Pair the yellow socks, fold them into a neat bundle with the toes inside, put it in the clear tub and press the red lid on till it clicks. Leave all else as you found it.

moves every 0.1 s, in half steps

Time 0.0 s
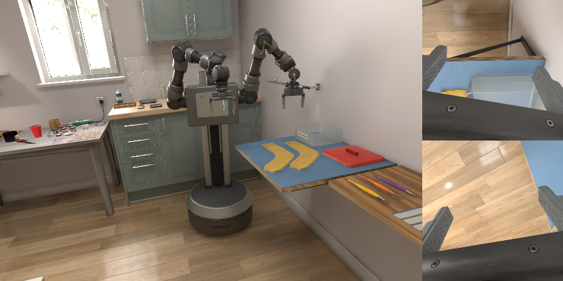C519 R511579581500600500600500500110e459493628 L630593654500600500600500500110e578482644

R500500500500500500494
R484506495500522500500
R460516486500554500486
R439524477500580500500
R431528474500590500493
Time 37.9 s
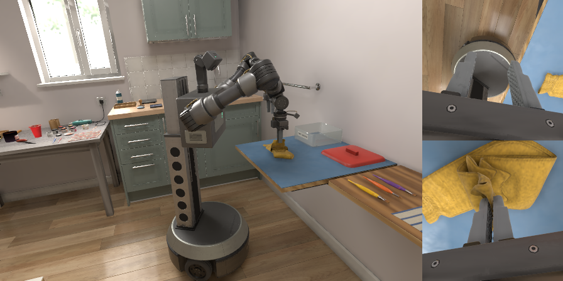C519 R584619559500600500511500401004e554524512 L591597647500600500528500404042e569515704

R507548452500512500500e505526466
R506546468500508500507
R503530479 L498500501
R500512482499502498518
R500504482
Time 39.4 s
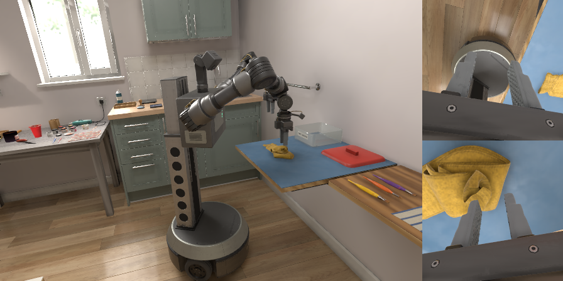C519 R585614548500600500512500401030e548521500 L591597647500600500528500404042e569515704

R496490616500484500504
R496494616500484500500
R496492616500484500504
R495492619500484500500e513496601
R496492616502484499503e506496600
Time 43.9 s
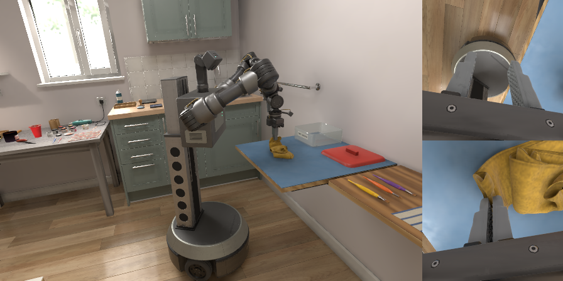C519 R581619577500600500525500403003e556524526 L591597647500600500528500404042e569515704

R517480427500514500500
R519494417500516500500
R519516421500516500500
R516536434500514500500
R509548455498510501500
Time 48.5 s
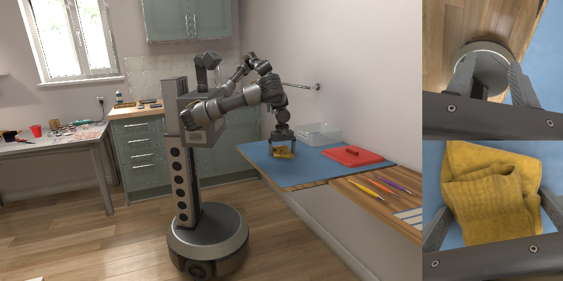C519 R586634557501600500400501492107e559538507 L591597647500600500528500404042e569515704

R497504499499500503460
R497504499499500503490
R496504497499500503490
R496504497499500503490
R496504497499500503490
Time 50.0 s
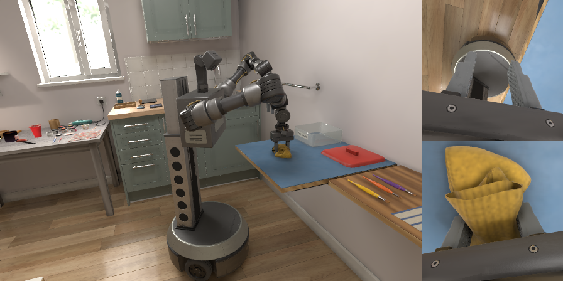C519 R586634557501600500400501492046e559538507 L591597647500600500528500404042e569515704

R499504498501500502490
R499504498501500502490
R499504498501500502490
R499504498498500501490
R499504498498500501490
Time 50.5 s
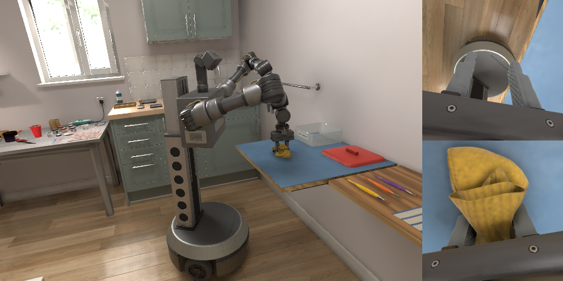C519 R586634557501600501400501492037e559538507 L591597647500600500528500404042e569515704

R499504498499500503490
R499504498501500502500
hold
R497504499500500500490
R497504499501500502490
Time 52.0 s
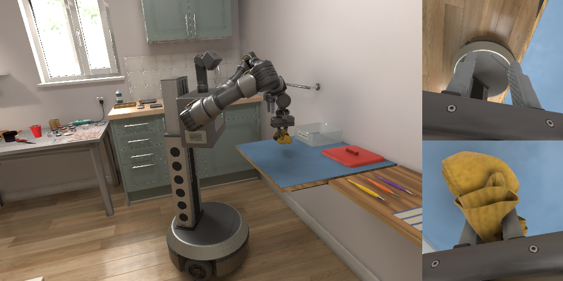C519 R586613557500600500400500492019e553524507 L591597647500600500528500404042e569515704

R499434498
R500460500
R500486500
hold
hold
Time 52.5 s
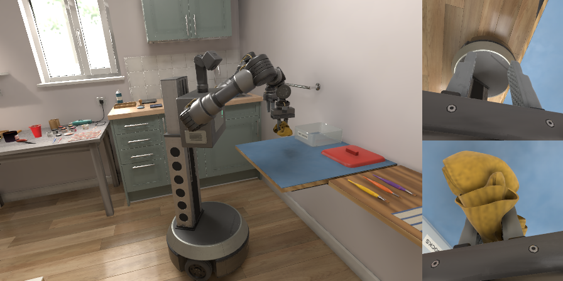C519 R586604557500600500400500492019e549519508 L591597647500600500528500404042e569515704

hold
hold
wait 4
R499498498 B500500501
B501500502
B502500504
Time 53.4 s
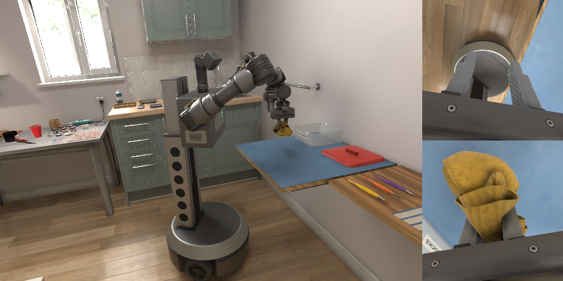C519 R586604556500600500400500492019e550519508 L591597647500600500528500404042e569515704

B503500507
L502500499 B504500509
B505500511
B506500513
B507500515
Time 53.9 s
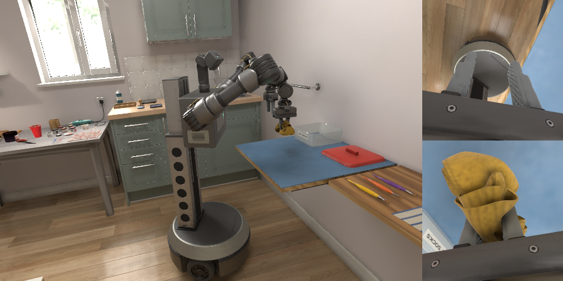C519 R589604559500600500401500489019e555519510 L592597650500600500531500405042e567515707

B507500516
B508500517
B508500518
R500500500 B508500518
B508500517
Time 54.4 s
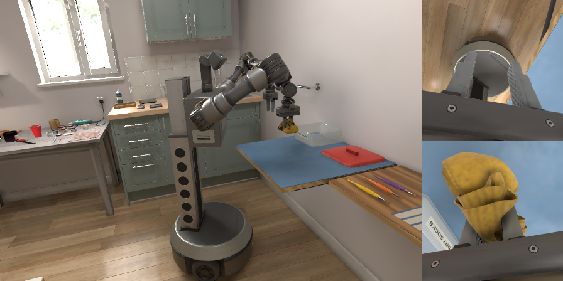C519 R595604566500600500401500483018e564519514 L592597656500600500537500407042e564515712

B508500516
B507500515
B506500513
B505500511
B504500509
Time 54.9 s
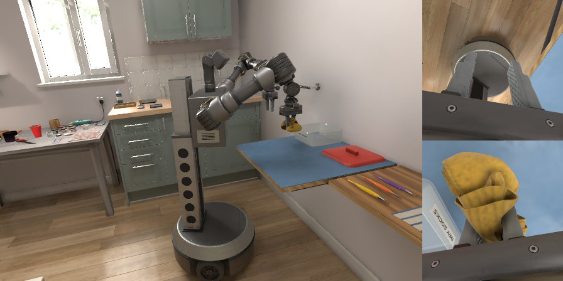C519 R601604572500600500403500477018e572519518 L593597662500600500542500409042e562515715

B503500507
B502500504
B502500503
B506500513
B514500530
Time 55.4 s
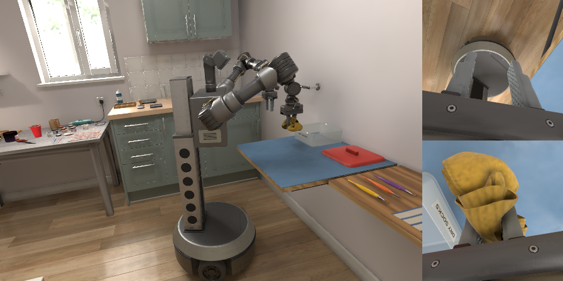C519 R602604574500600500403500476018e576519520 L593597664500600500544500410042e561515717

R501502504 L501502502 B522501548
L503504505 B528502560
R503502505 L501502506 B530502564
B528502560
B523501550
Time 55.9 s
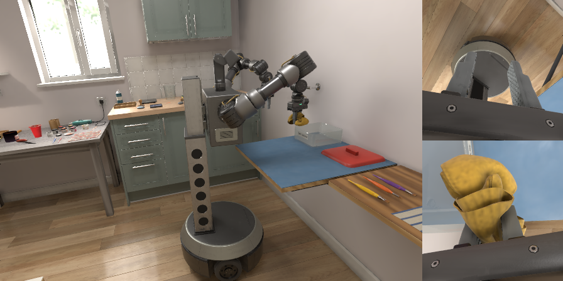C519 R619604601500600500410500456018e604519542 L590597687500600500562500422042e548515731

L498498496 B516501534
R498498496 B508500516
R498498494 L500498494
hold
hold
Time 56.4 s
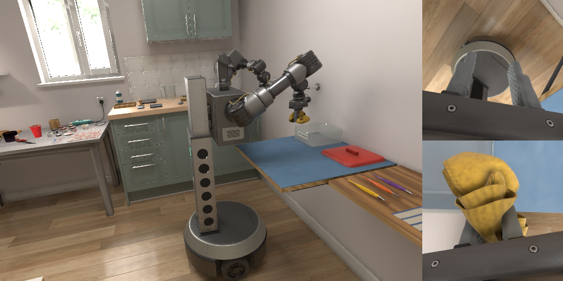C519 R623604608500600500413500450018e611519549 L589597692500600500567500426042e544515734

hold
hold
hold
hold
hold
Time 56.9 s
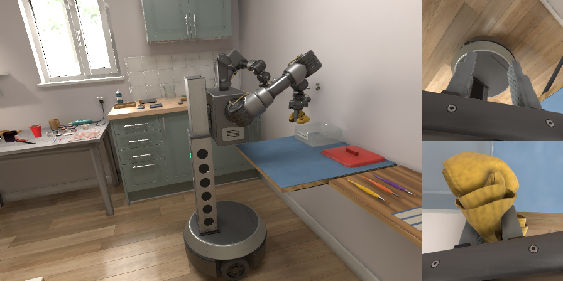C519 R623604608500600500413500450018e611519549 L589597692500600500567500426042e544515734

hold
hold
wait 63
R532500493500508500500
R566502485500516500500
R592506478500522500500
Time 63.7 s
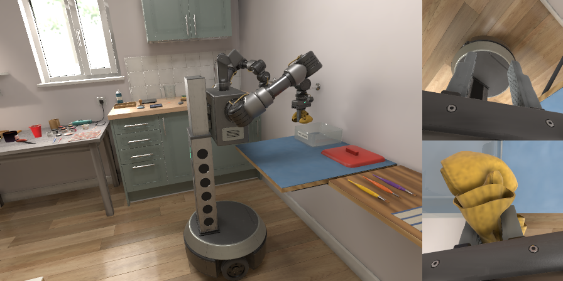C519 R629604607500600500411500455018e612520549 L589597692500600500567500426042e544515734

R602510476500524500500
R592524480500522498500
R576542485500520498500
R550560491500512498500
R526570496
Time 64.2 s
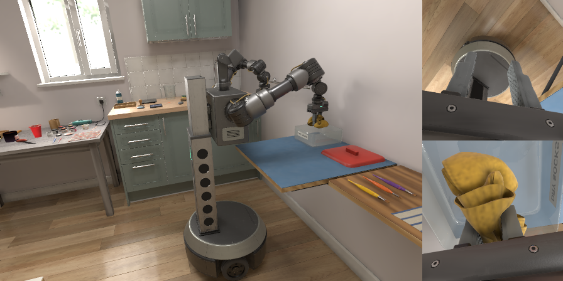C519 R650612603499600500404500471018e617529551 L589597692500600500567500426042e544515734

R508576498e518542502
R502576498e516540502
R498574500
R498566500500502500540
R500542500500502500540
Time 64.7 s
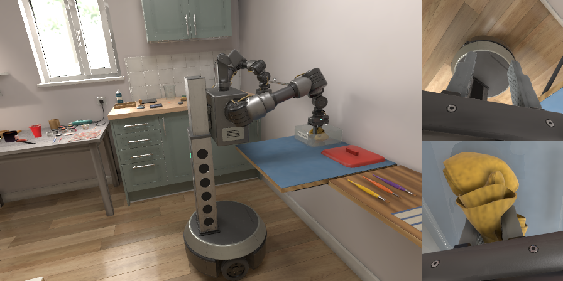C519 R651631602500600500404500471018e621540552 L589597692500600500567500426042e544515734

R500514500500500500540
R498504500500500500540
R500504498500500500540
R500504498500500500540
R500504498500500500537
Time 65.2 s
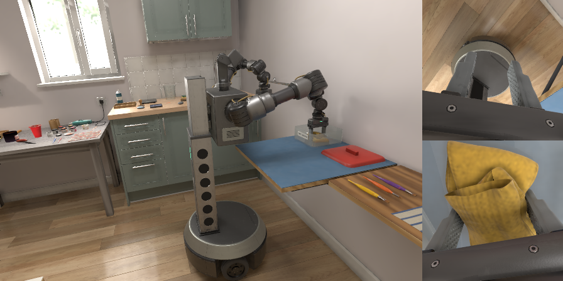C519 R651633602500600500404500472074e621541552 L589597692500600500567500426042e544515734

R500504500
hold
hold
R500498500
R500476500
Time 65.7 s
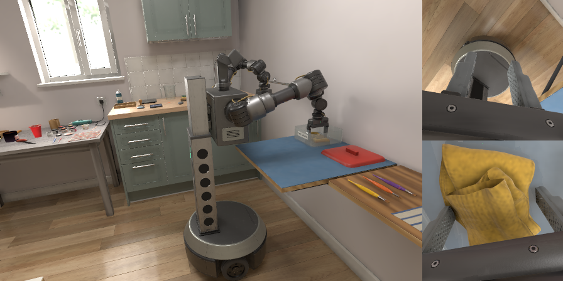C519 R651633602501600500404501472103e621541552 L589597692500600500567500426042e544515734

R500448500
R500420500
R498408496
R502404486
R505408474
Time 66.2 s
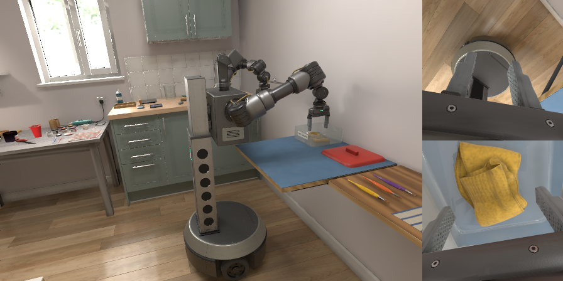C519 R651614601500600500404500472103e617530550 L589597692500600500567500426042e544515734

R511416460e474444479
R513426448e471442473
R515440444e471448473
R513454450e480462476
R507474470
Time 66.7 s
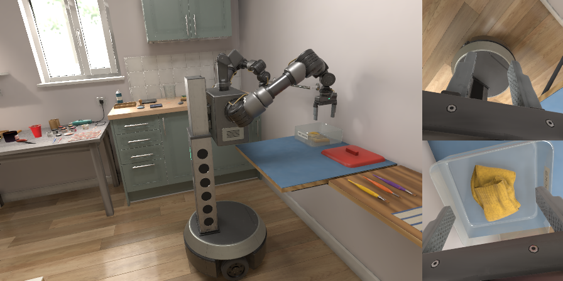C519 R654596589500600500404500472103e610517544 L589597692500600500567500426042e544515734

hold
R500500500
R500500500
hold
R506504480500500500490
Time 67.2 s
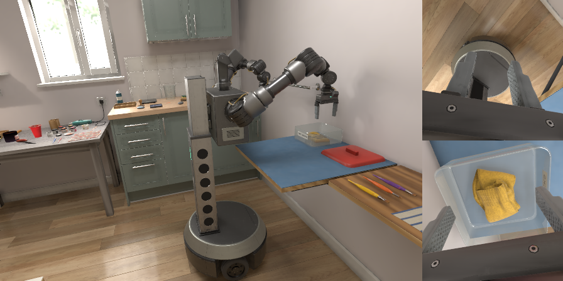C519 R655595588500600500404500472103e610516543 L589597692500600500567500426042e544515734

R515512446
R522520412500502500478
R526522391
R528524385500502500487
R528522387e497510434
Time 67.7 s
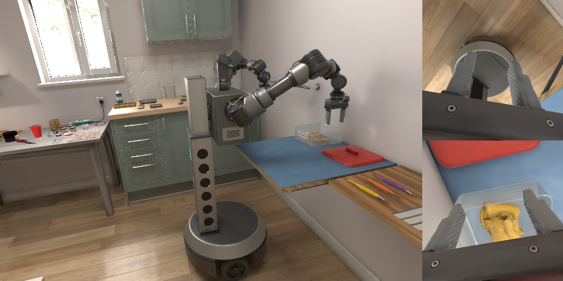C519 R660599566500600500404500473069e611519528 L589597692500600500567500426042e544515734

R528524389500502500488
R528522389
R528522389500502500491
R528520397e503526454
R519516426e505524468
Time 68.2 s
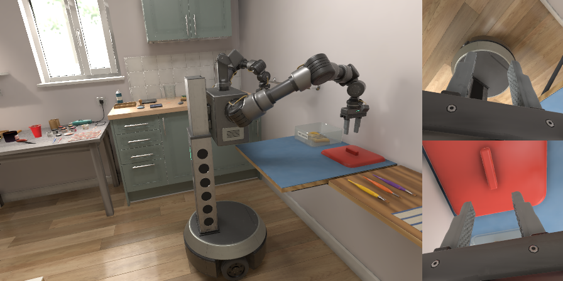C519 R667605539500600501403500474048e611524513 L589597692500600500567500426042e544515734

R509508464
hold
hold
hold
R498526506
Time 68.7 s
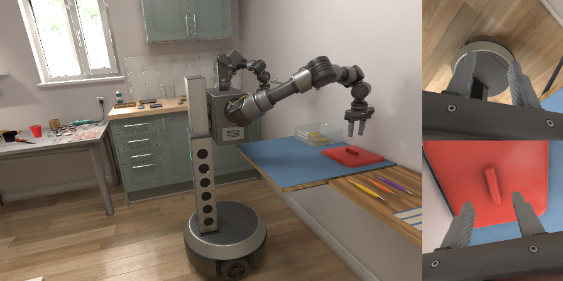C519 R668606534500600500403500474048e611525511 L589597692500600500567500426042e544515734

R498554510
R498572512
R500570512e520548490
R498564508e518548490
R498556504
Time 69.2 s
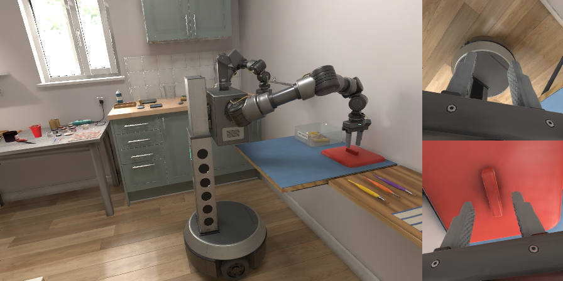C519 R668622537500600500403500474048e615535509 L589597692500600500567500426042e544515734

R498548502
R498544500
R500528500
hold
hold
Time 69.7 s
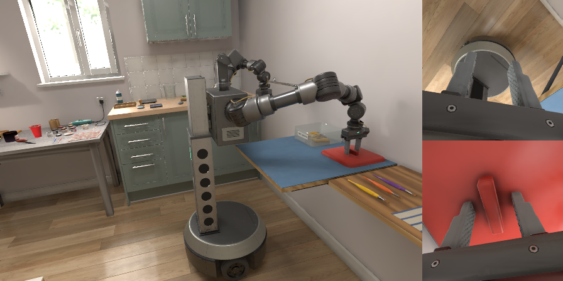C519 R668630537500600500403500474048e617540508 L589597692500600500567500426042e544515734

R500504500500500500460
R500504500500500500460
R500504500500500500460
R500504500500500500460
R502504500500500500469
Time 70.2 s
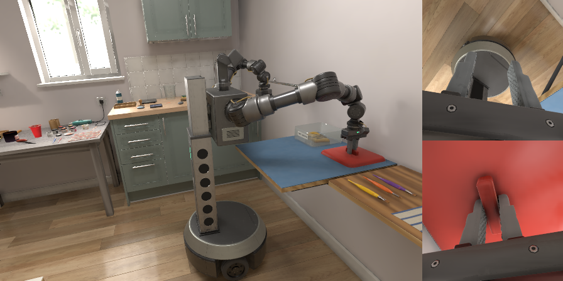C519 R668630537500600500403500474015e617540508 L589597692500600500567500426042e544515734

hold
R500500500
R500474500
R502442500
R502412500
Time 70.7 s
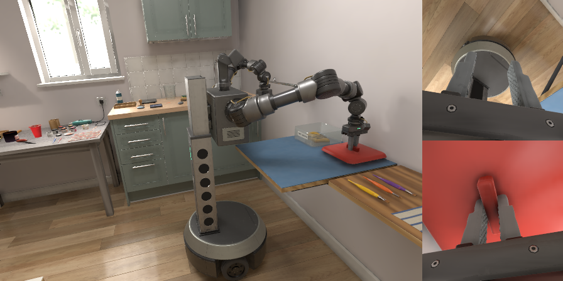C519 R668623537500600500403500474015e616537508 L589597692500600500567500426042e544515734

R498404500
R498408502
R500422500
R500454500
R500482500
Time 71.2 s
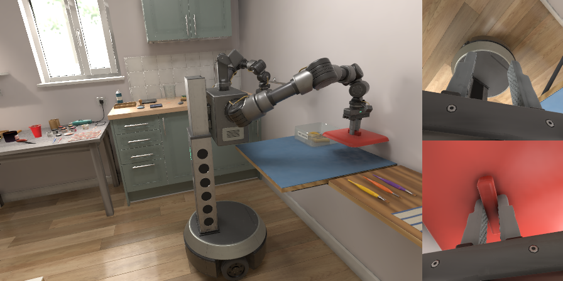C519 R668605537500600500403500474015e612527511 L589597692500600500567500426042e544515734

R500498500
hold
hold
R491500536e502492518
R479502574e505488532
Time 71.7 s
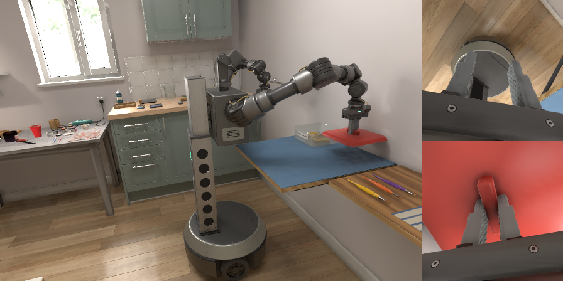C519 R668605539500600500403500474015e612526512 L589597692500600500567500426042e544515734

R472500603
R470500611
R470502613
R472502611500498502500e505488570
R470502613e501484576
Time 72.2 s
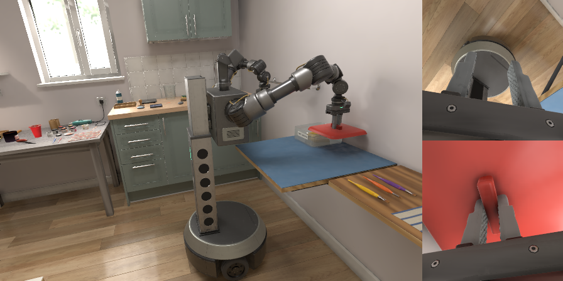C519 R660605569500600499404499473015e614524526 L589597692500600500567500426042e544515734

R470500613e501492576
R470502615e503502576
R472502609e502506578
R472502605e497504578
R476500592
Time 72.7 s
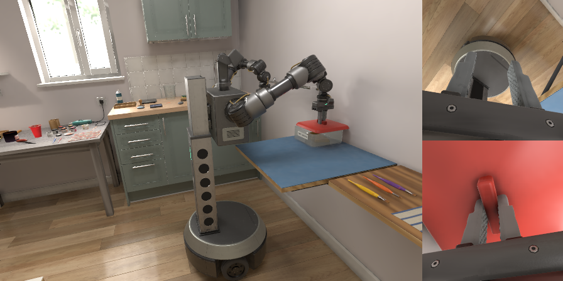C519 R653606595499600499404499473015e615524547 L589597692500600500567500426042e544515734

R485500556
R494500520
R500500500502498500500
hold
hold
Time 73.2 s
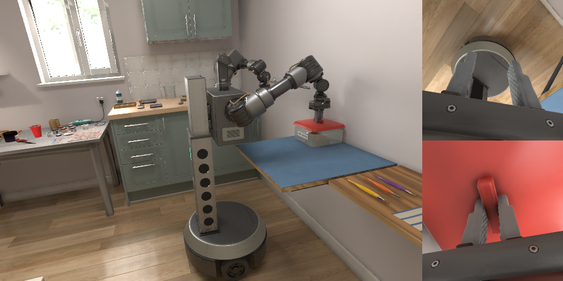C519 R651606602499600500404500472015e614525553 L589597692500600500567500426042e544515734

R500514500
R500532498
R500538496
R500534498
R498526500
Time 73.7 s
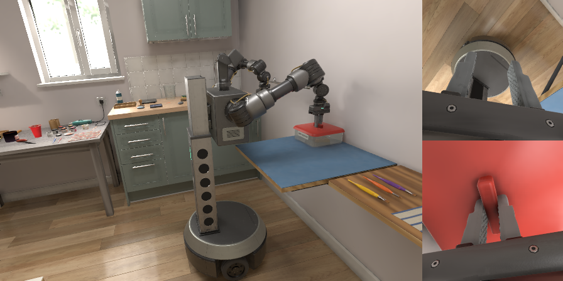C519 R651613602500600500404500472015e616529552 L589597692500600500567500426042e544515734

R498522500
R498530500
R500538500
hold
R500540500
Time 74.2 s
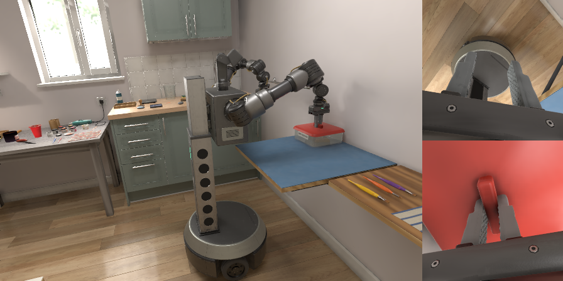C519 R651613602500600500404500472015e617529552 L588597692501600500567500426042e544515734

hold
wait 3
R500526500
R500514500
R500500500
R500488500
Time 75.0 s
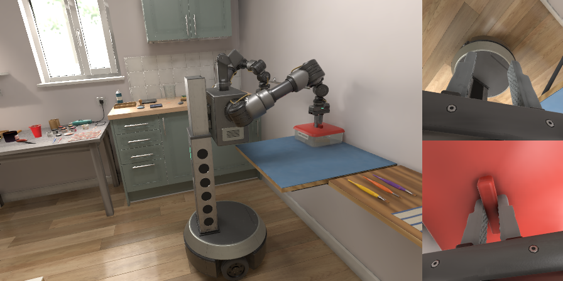C519 R651613602500600500404500472015e617529552 L589597692500600500567500426042e544515734

R498486500
R498488500
hold
hold
hold
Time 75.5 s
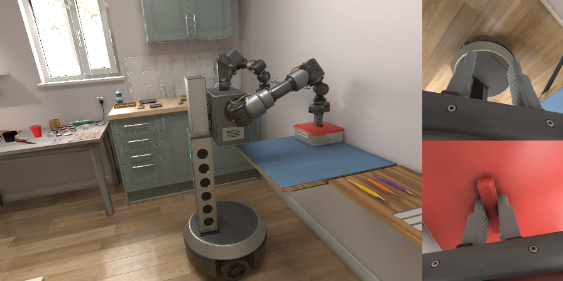C519 R651611602499600500404499472015e616528552 L589597692500600500567500426042e544515734

hold
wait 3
R500508500
R500516500500500498540
R500514500
hold
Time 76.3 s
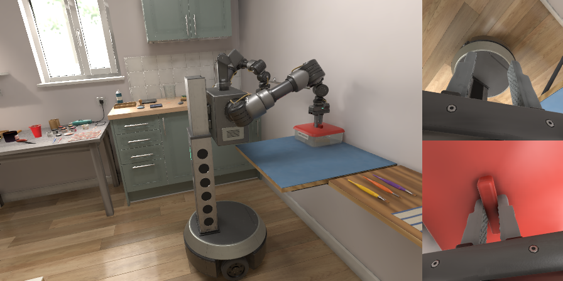C519 R651613602500600500404500472015e617529552 L589597692500600500567500426042e544515734

hold
hold
hold
hold
hold
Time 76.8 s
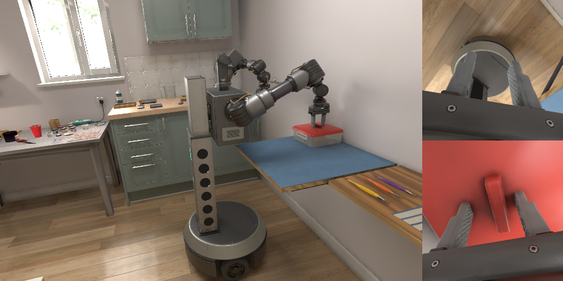C519 R651613602500600500404500472055e617529552 L589597692500600500567500426042e544515734

R500500500
R500476498
R496446498
R480422496e466438495
R458418491e458426483
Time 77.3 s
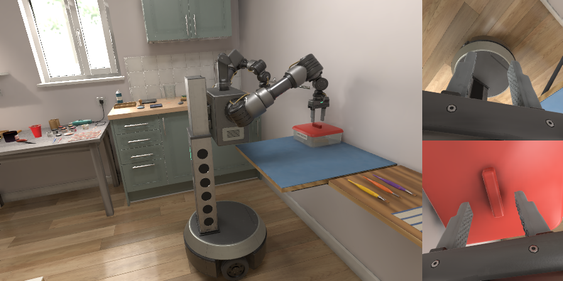C519 R649602602500600500404500472055e613523551 L589597692500600500567500426042e544515734

R434434483e463436461
R418456480e477458446
R418472478500500502500e483470448
R430480481
R458488489
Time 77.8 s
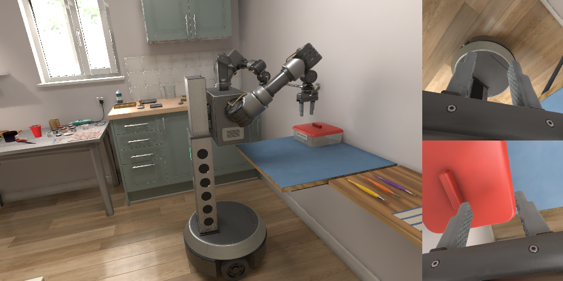C519 R630592597500600500404500472055e607511540 L589597692500600500567500426042e544515734

R484496496
hold
hold
hold
hold
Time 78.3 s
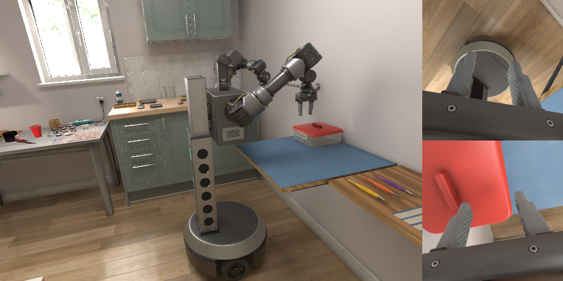C519 R629592597500600500404500472055e606511539 L589597692500600500567500426042e544515734

hold
hold
hold
hold
hold
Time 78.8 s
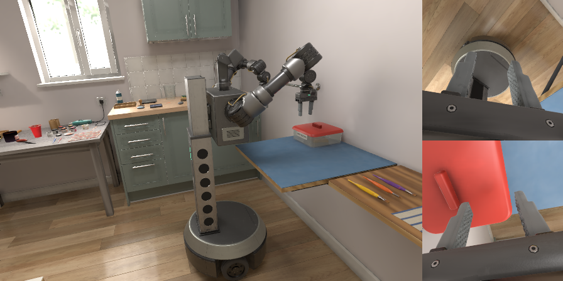C519 R629592597500600500404500472055e606511539 L589597692500600500567500426042e544515734

hold
hold
hold
hold
hold
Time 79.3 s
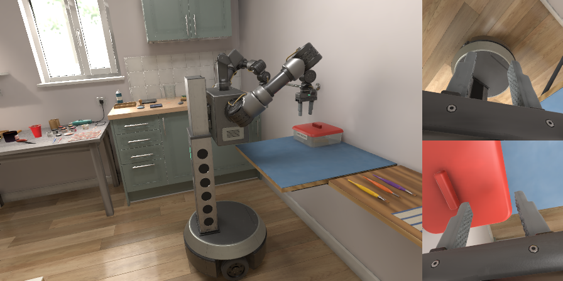C519 R629592597500600500404500472055e606511539 L589597692500600500567500426042e544515734

done
